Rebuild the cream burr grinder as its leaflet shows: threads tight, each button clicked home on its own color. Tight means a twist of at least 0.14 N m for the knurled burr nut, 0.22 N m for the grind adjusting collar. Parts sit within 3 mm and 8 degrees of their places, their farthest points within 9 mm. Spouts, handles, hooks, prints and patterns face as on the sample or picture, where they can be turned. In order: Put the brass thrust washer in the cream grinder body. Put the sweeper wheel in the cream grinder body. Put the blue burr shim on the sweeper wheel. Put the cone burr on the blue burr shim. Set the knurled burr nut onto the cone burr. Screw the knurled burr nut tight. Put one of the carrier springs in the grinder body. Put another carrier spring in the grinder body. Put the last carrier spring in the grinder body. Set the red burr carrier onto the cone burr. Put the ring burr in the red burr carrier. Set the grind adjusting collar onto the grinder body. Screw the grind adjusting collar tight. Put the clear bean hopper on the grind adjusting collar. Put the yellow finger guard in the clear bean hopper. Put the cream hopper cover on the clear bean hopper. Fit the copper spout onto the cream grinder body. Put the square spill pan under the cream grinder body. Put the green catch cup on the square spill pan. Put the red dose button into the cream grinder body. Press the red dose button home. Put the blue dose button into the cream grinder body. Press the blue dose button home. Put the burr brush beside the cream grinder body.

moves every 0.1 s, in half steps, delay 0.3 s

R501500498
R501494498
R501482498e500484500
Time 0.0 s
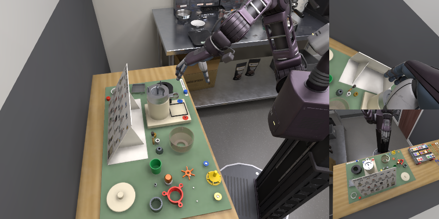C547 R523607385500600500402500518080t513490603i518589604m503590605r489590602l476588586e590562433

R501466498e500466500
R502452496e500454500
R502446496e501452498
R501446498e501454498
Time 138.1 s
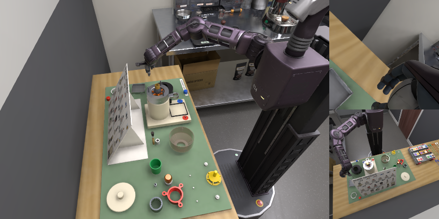C547 R471686502500600500477500597021t513522604i520556605m505556605r492533555l482533550e537611489

hold
R502500496
R497508486500502500500
R493520475500504500500
R489530469500506500500
R491534470500506500500
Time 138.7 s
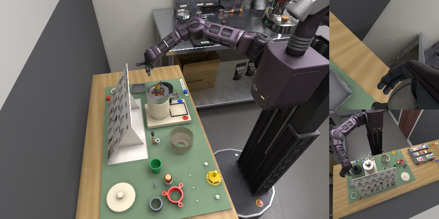C547 R471687501499600500477500597021t513522604i520556605m505556605r492533555l482533550e536612488

R495532481
R499528491500502500500
R503516499e499522497
R503508499e503518503
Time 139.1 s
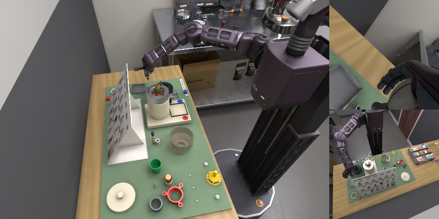C547 R469693496500600500481500598021t513522604i520556605m505556605r492533555l482533550e533617482

hold
hold
hold
hold
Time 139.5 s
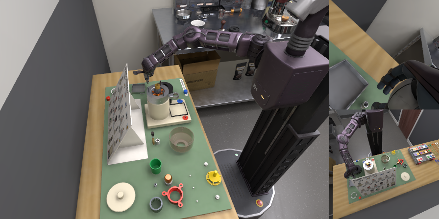C547 R469696496500600500482500598021t513522604i520556605m505556605r492533555l482533550e533620482

R504518495
R505540493
R503552493
R502552496
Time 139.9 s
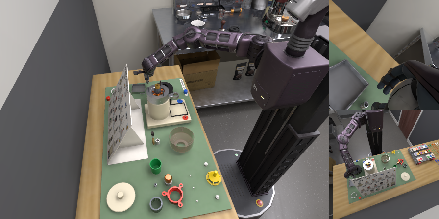C547 R469699495500600500482500598021t513522604i520556605m505556605r492533555l482533550e533621482

R503542499
R503530499
R503514499
hold
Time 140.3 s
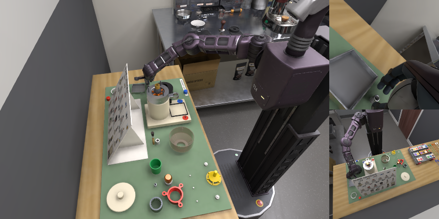C547 R469708495500600500482500598021t513522604i520556605m505556605r492533555l482533550e532628478

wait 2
R503498499t500504500i500496500m500495500
hold
Ri500495500m500495500
Rt500503500i500495500m500495500
